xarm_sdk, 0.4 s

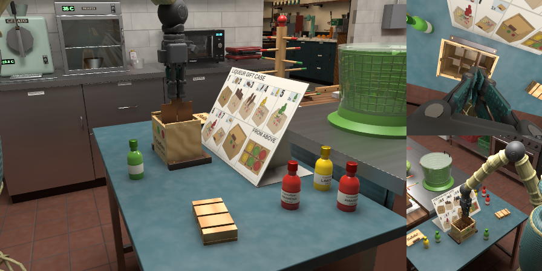R 643 -212 220, 0 1 -100, -53 -85 0, 3. Base. Camera -126 -859 417, 77 55 -32, 57 -82 -2
arm.set_servo_cartesian([642.9, -212.0, 219.5, -179.9, 0.3, -31.8])
arm.set_gripper_position(23)
base.move(0.0, 0.0, 0.0)

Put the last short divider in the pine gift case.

arm.set_servo_cartesian([643.0, -212.2, 180.9, -179.8, 0.2, -31.8])
arm.set_gripper_position(0)
